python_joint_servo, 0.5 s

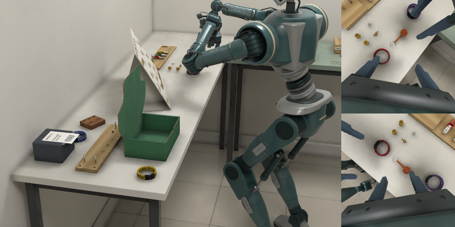R joints 78 27 -67 66 -92 86 -45, 591 -118 920, 5 36 -93, 99 -14 0, 58. L joints 63 13 -59 99 -133 94 36, 507 -25 921, 40 -25 -88, -54 -84 0, 94. Torso joints 334. Base. Camera -1121 1975 1739, 62 -66 -41, -73 -68 0
right.servo_j([1.369, 0.463, -1.174, 1.160, -1.601, 1.510, -0.779])
right.gripper.move(0.058)
left.servo_j([1.097, 0.229, -1.022, 1.733, -2.314, 1.641, 0.620])
left.gripper.move(0.094)
torso.move(0.334)
base.move(0.000, 0.000, 0.000)

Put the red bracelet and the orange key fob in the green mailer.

right.servo_j([1.314, 0.360, -1.203, 0.920, -1.633, 1.413, -0.931])
left.servo_j([1.011, 0.340, -1.032, 1.638, -2.324, 1.458, 0.466])
